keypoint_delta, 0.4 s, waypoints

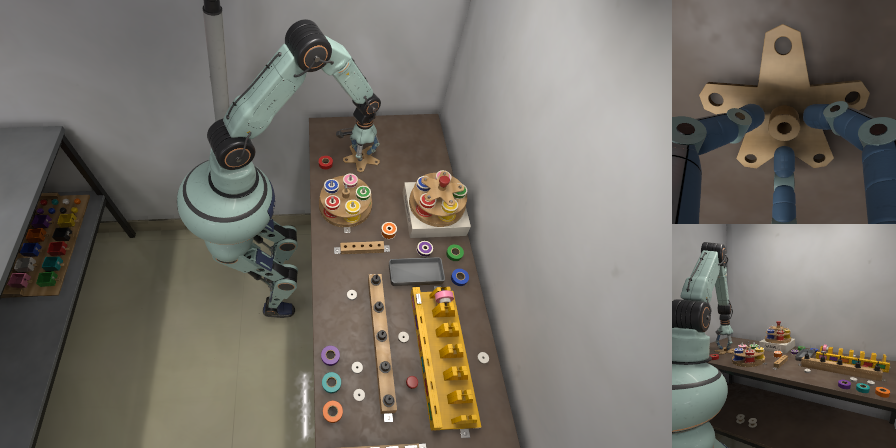R 102 1261 1136, -1 100 -1, 31 1 95, 36, tips 0 -26 147, 22 13 146, -22 13 146. Base. Camera 1290, 0 84 54, 100 0 0

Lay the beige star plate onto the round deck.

R500508500498499495501499504t500500500i500500500m500500500 B500500500
